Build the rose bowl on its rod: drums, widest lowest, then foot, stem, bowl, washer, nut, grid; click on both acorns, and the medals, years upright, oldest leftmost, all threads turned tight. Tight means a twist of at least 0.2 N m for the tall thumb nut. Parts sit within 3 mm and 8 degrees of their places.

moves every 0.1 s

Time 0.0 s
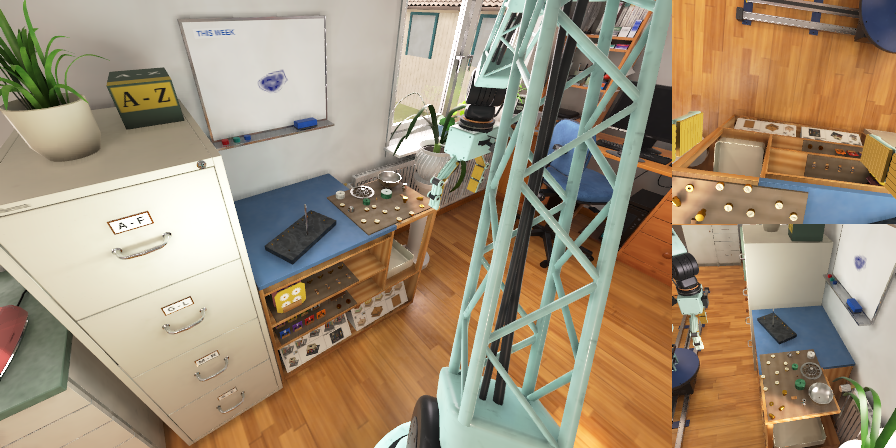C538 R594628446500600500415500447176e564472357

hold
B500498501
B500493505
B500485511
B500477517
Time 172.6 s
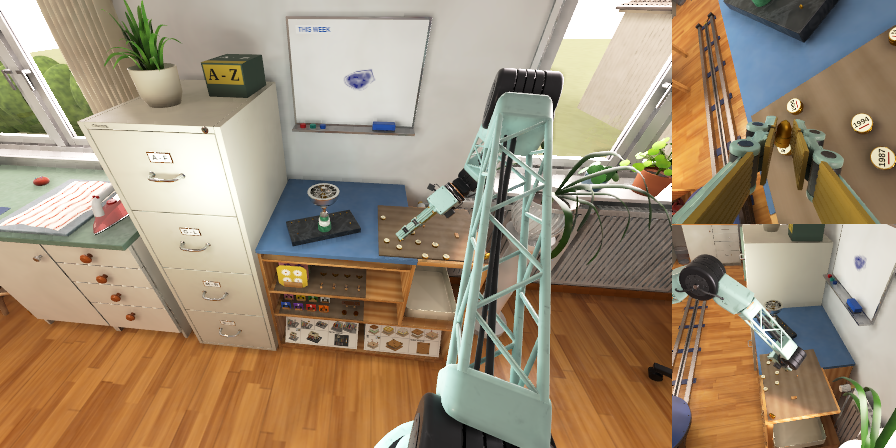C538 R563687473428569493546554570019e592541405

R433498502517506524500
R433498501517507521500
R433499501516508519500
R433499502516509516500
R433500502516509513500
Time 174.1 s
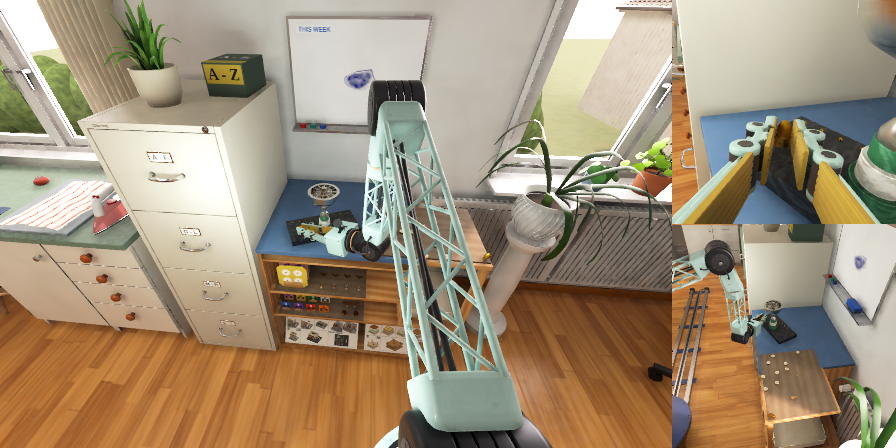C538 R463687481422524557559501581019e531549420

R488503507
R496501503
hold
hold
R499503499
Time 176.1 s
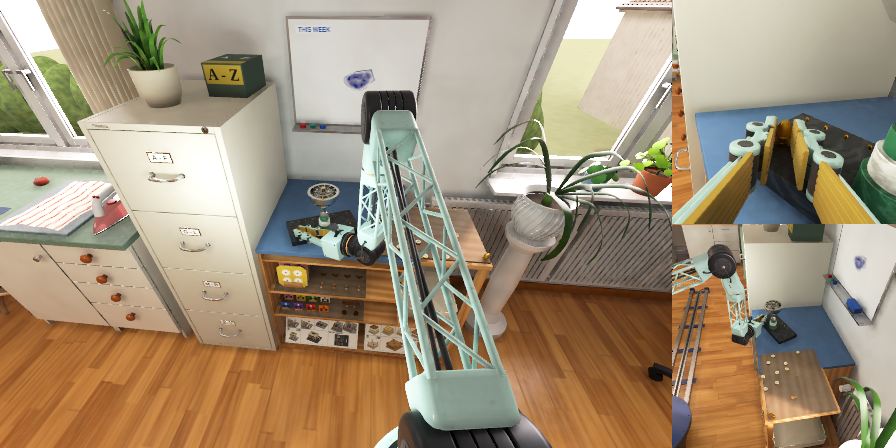C538 R461691482422522558560500580019e527555422

hold
R499500499
hold
hold
R499500499500499500510
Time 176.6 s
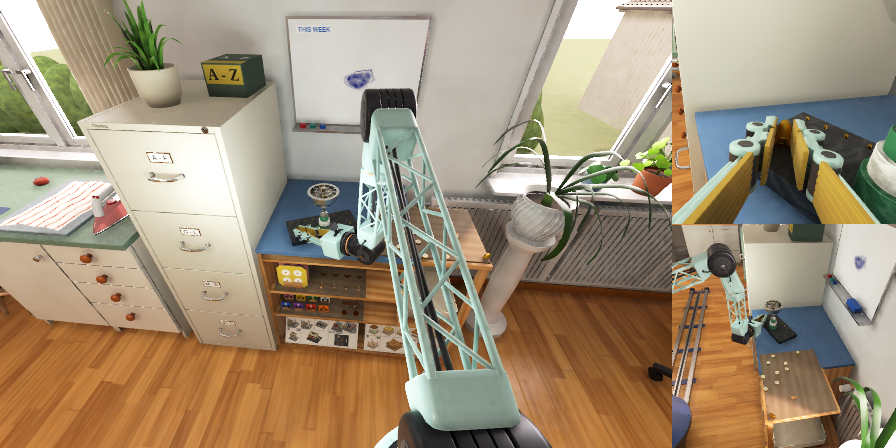C538 R461691482422524558560500580019e527553422

R499500499500499500509
hold
R500500500
hold
hold
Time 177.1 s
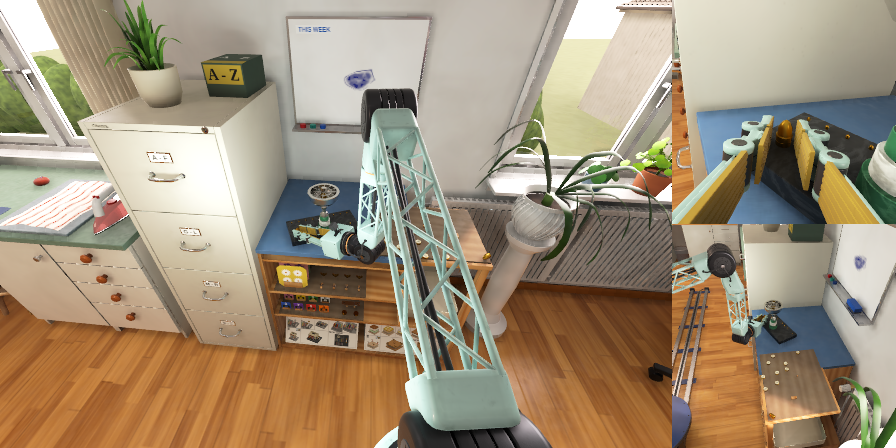C538 R461691482422524557559500581028e527553422

hold
hold
R500491500
R501483499
R507482495
R517488492499499499506
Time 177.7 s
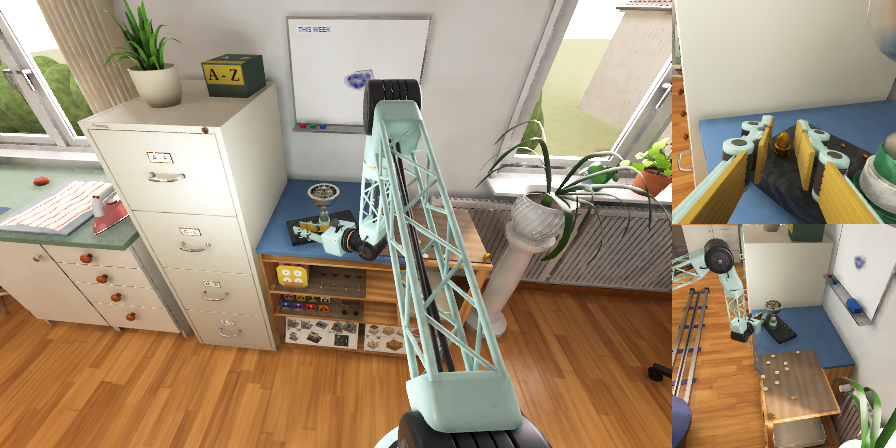C538 R463685480422524558559500580028e528548420

R534492488497495496500
R549495485495491493500
R560497487493488491500
R564499488492485490500
R566499489492484488500
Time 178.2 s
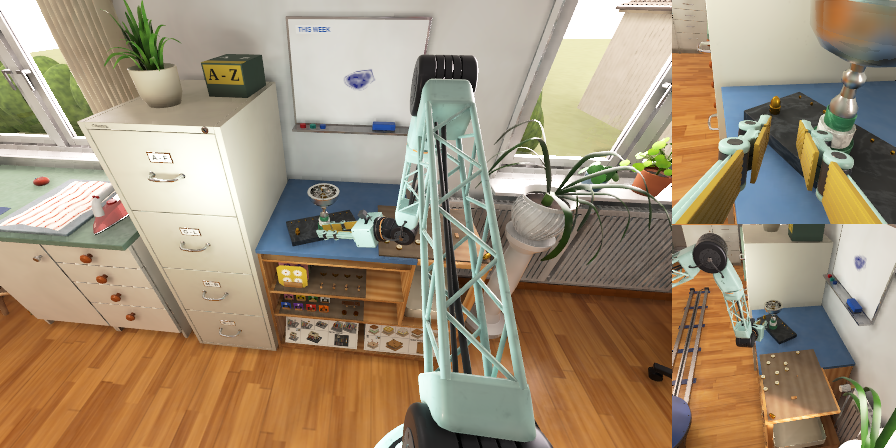C538 R490683473418539541545501589034e553536414

R568500490492484486500
R567500490493484484500
R567501490493484482500
R567501490494485479500
R567501490495485476500
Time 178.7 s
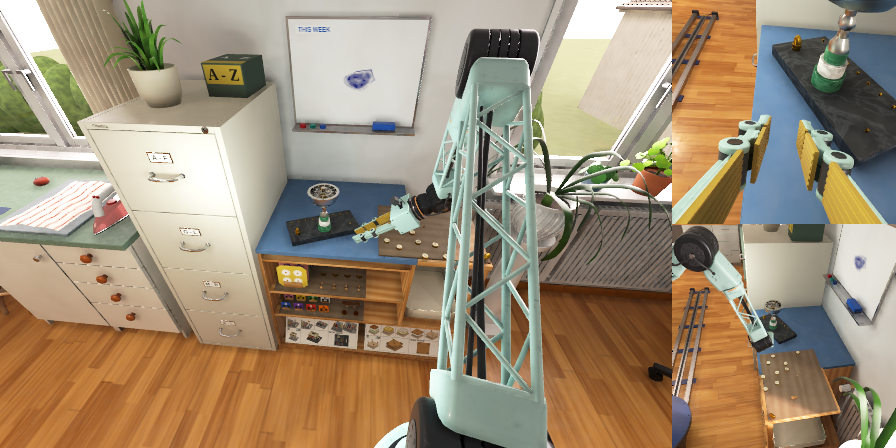C538 R525683467426565514520501598034e572524404

R567500491497485474500
R568500491497485473500
R567500491498485473500
R567501491498485473500
R568500490499486473500
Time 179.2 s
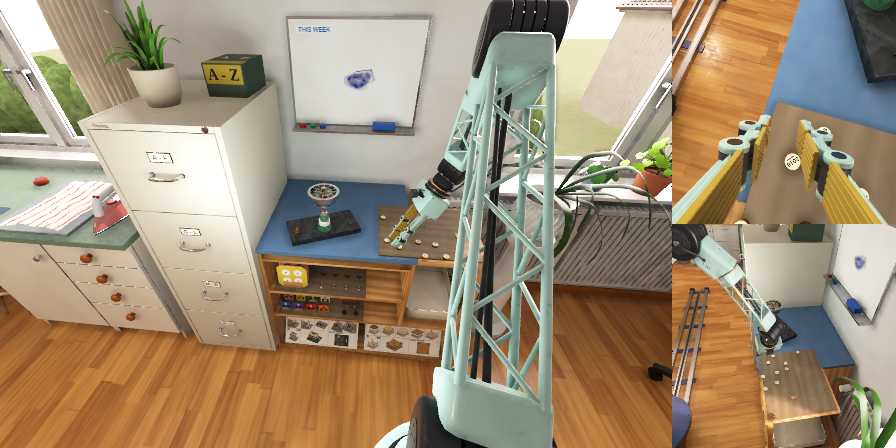C538 R561683461458591497494500600034e575514396

R568500491500486473500
R567499491502486474500
R567500491503487475500
R567499491504488476500
R567499491504489478500
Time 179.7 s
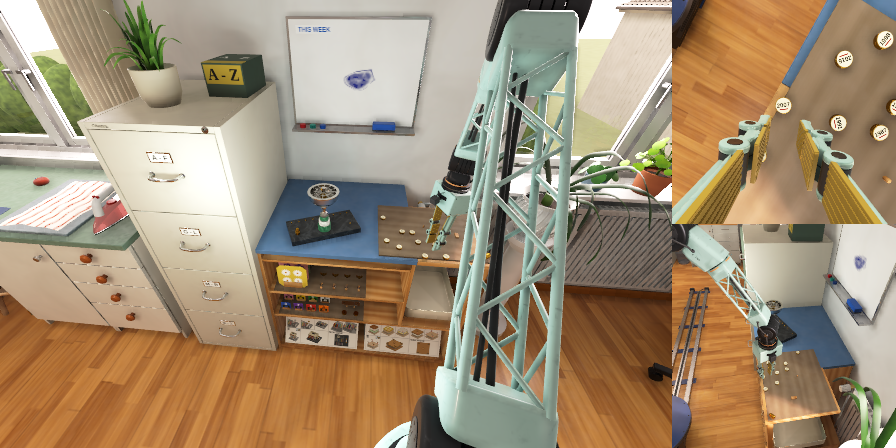C538 R596683456495600498472500596034e576506390

R566499491505489480500
R566499491506489481500
R561498491506490483500
R557499492506491485500
R550502494505492487500
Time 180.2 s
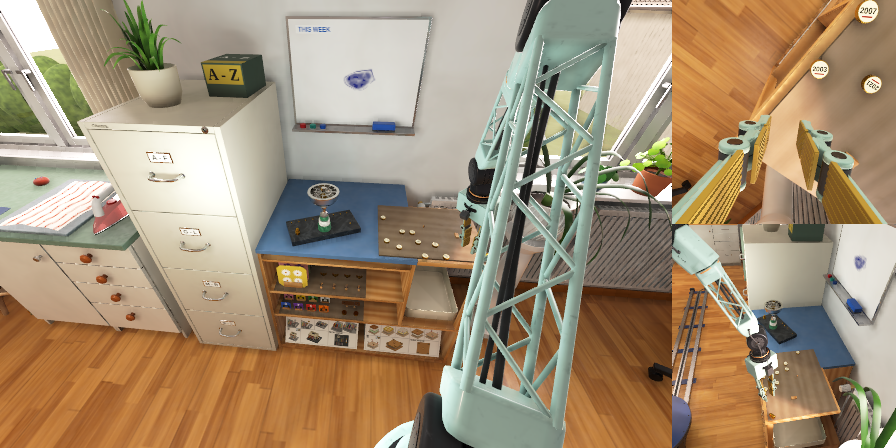C538 R626683451518598509457499590034e584502383

R543503495505494489500
R536505497504495491500
R528509499503497493500
R519512501501498495500
R510508502
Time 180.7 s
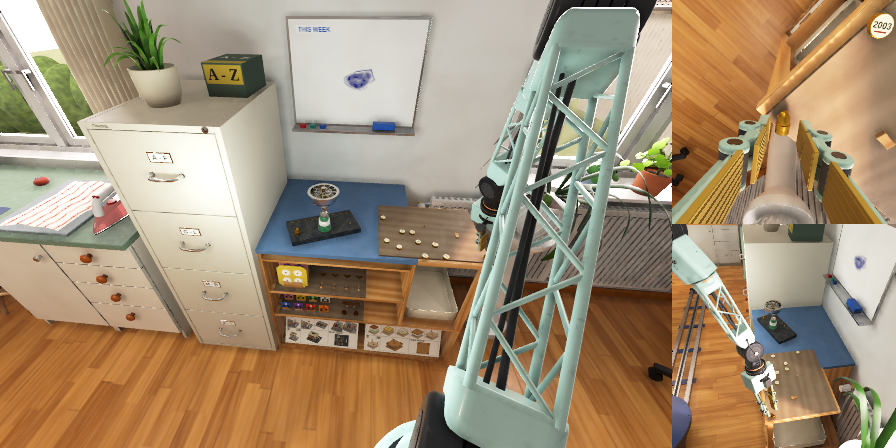C538 R644687449528594517449500586034e592505382

R504501502
hold
hold
hold
hold
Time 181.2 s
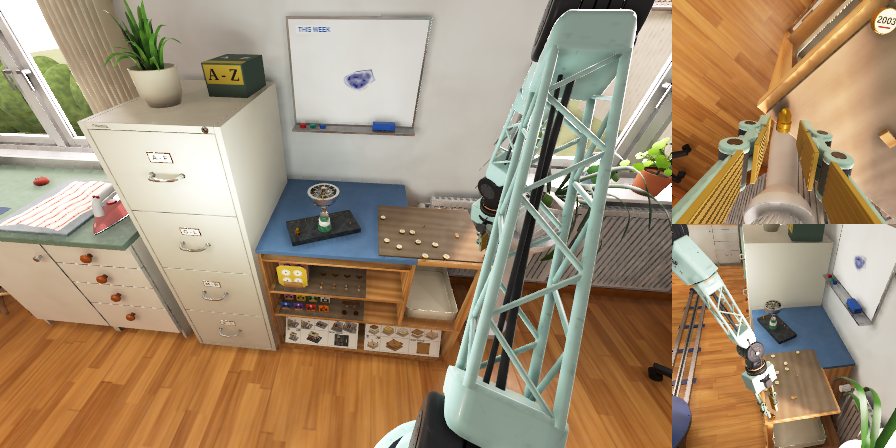C538 R644687450529594517449500586034e592505383

R501500500
hold
R501500500
hold
hold
R500507500
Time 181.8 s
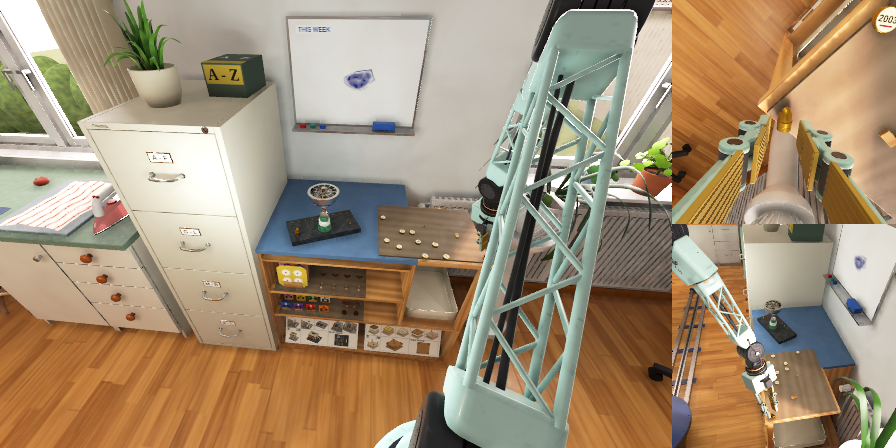C538 R644687450529594517449500586034e592505383

R499513500
R500518500
R500516500
R500511500
R500505500
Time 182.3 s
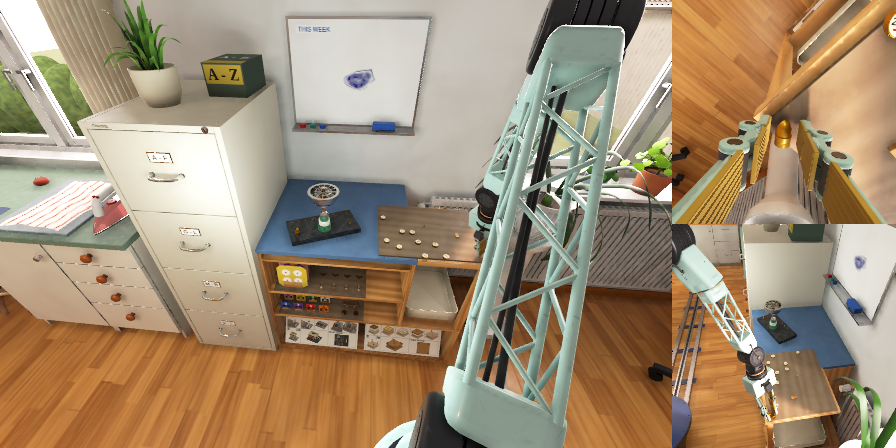C538 R644695450529594517449500586034e594511386

hold
hold
hold
R500500500501500500475
hold
hold
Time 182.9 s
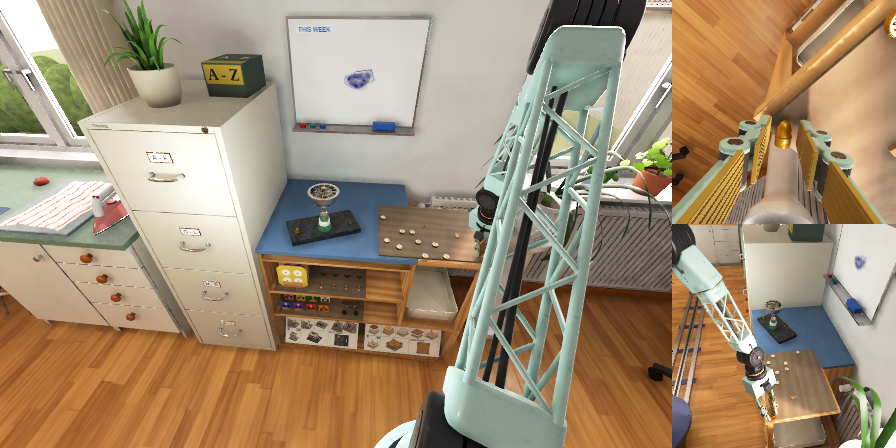C538 R644695450529594518449500586029e594511386

hold
hold
hold
hold
hold
R495491499499500500500
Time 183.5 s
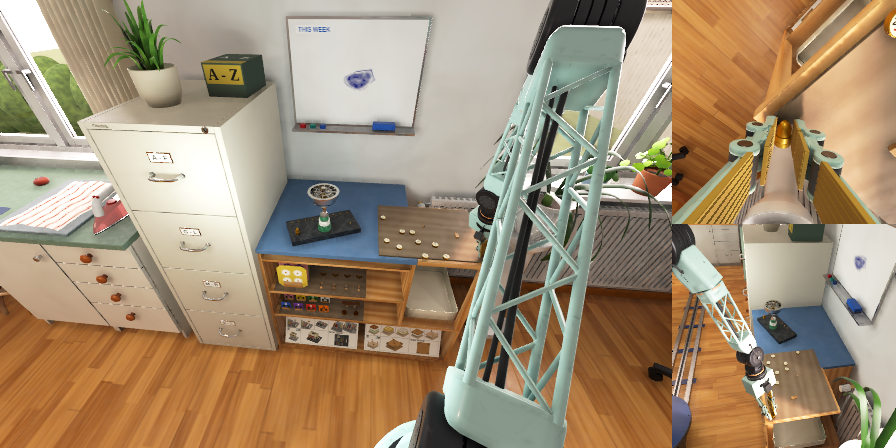C538 R644695449529594518449500586019e594511386

R489483499499501500500
R480482503497503501500
R474488509495505502500
R463494515492507503500
R451496521490510503500
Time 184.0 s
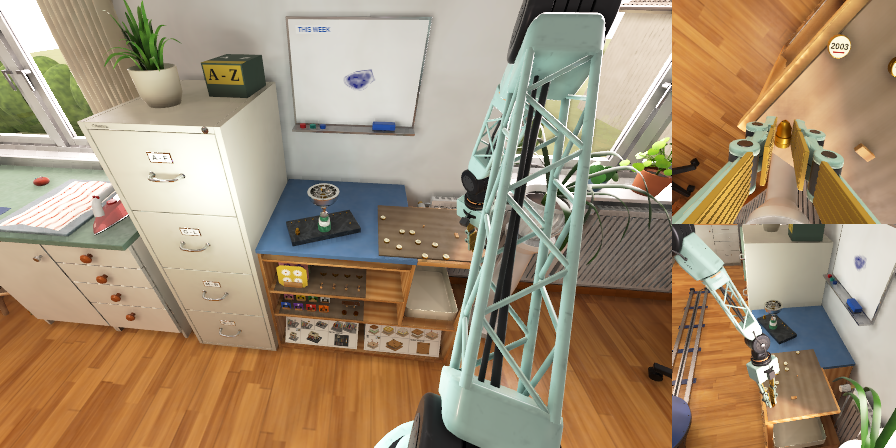C538 R630687454528596508457505590019e585507387

R443499526489512504500
R440501529489513506500
R440500529491514511500
R440500528492514517500
R440500528493514521500
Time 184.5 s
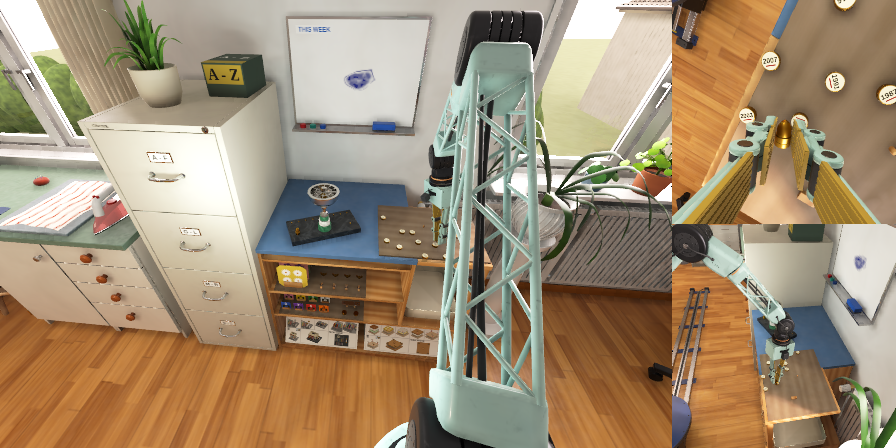C538 R599687469511598485478517596019e569518401

R440500529494514523500
R440501529494514527500
R441500529496513531500
R441500529498512535500
R441499529499512537500
